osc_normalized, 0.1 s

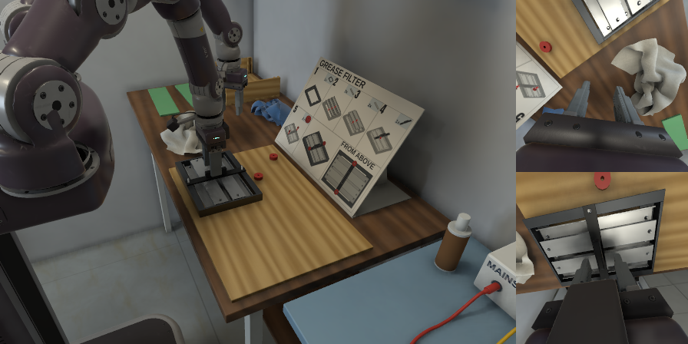R 382 82 74, 0 0 -100, -1 -100 0, 44. L 509 266 136, 0 0 -100, -71 70 0, 44. Base. Camera 140 -712 613, 35 75 -56, 91 -42 0

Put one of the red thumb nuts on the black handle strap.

[-0.040, -0.129, 0.043, 0.000, 0.000, 0.041, 0.07, 0.072, -0.118, -0.033, 0.006, -0.015, -0.064, 0.06, 0.000, 0.000, 0.000]
